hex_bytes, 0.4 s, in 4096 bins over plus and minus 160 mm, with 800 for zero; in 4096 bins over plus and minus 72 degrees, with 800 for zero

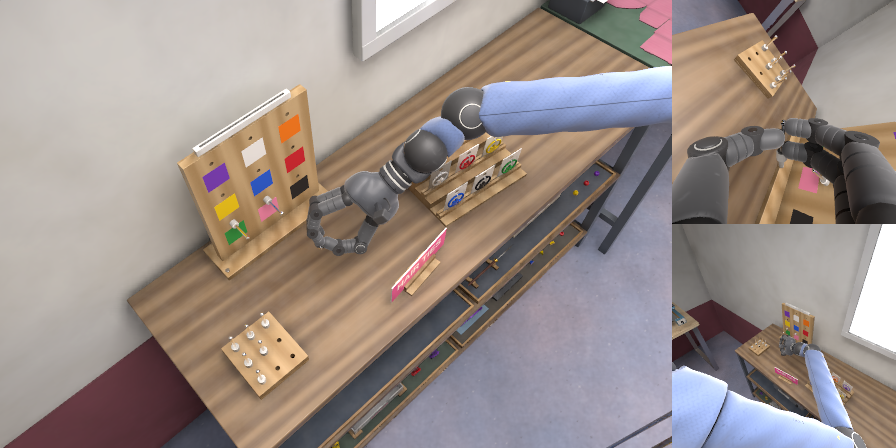R -77 936 576, -75 56 -35, -66 -70 27, 0, tips 0 -11 159, 15 10 161, -15 9 160. Base. Camera 1069, -4 83 55, 100 5 0

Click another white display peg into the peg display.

56D8276ED9D57D55B5FFF800800800800800800800800800800800800
